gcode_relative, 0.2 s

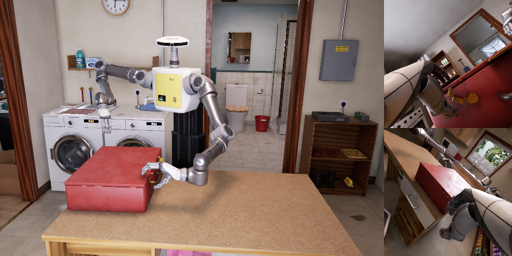R 394 -283 188, 7 11 -99, 57 81 14, 44, tips 14 21 134, 25 81 135, 6 81 135, -11 82 132. L 688 334 127, 42 -71 -57, -29 49 -82, 75, tips 11 -5 134, 25 -97 135, 6 -97 135, -12 -97 132. Base. Camera 1660 1205 729, -80 -53 -27, -55 83 1

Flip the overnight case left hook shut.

T1 G91 G1 X0.0 Y0.0 Z0.0 A0.0 B0.0 C0.0 S43.9
T2 G91 G1 X2.5 Y-5.1 Z-0.2
